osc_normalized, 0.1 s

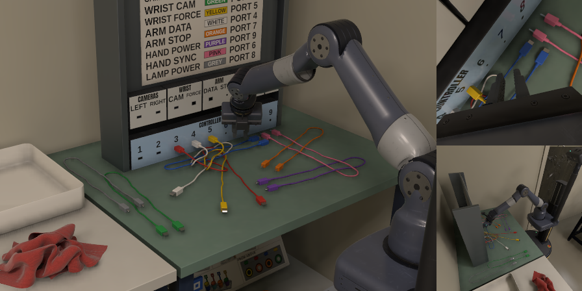R 734 -62 48, 42 -34 -84, -62 -78 1, 20. Base. Camera -600 1120 795, 71 -58 -40, -63 -78 2

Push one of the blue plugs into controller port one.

[0.025, -0.011, -0.033, 0.000, 0.000, 0.000, 0.53, 0.000, 0.000, 0.000]
